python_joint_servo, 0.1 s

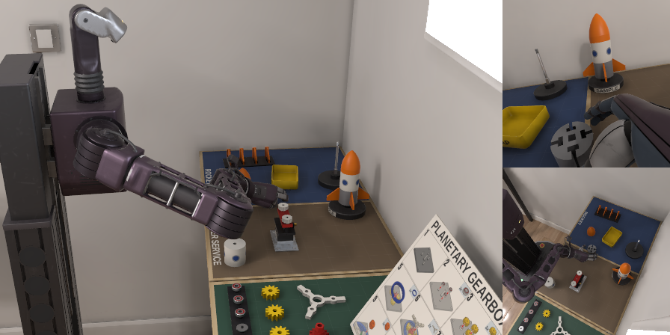R joints 68 26 -100 113 3 -64 150, 500 86 35, 26 73 -63, 94 -34 0, 77, tips 13 -6 104, 20 84 105, 5 84 105, -9 34 55, -18 33 50. Torso joints 595. Base. Camera 182 -1434 873, 16 89 -44, 99 -17 1
arm.servo_j([1.193, 0.457, -1.745, 1.976, 0.055, -1.108, 2.618])
arm.gripper.move(0.077)
arm.move_thumb(0.013, -0.006, 0.104)
arm.move_index(0.020, 0.084, 0.105)
arm.move_middle(0.005, 0.084, 0.105)
arm.move_ring(-0.009, 0.034, 0.055)
arm.move_little(-0.018, 0.033, 0.050)
torso.move(0.595)
base.move(0.000, 0.000, 0.000)

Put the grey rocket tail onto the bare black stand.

arm.servo_j([1.181, 0.425, -1.749, 1.933, 0.044, -1.100, 2.625])
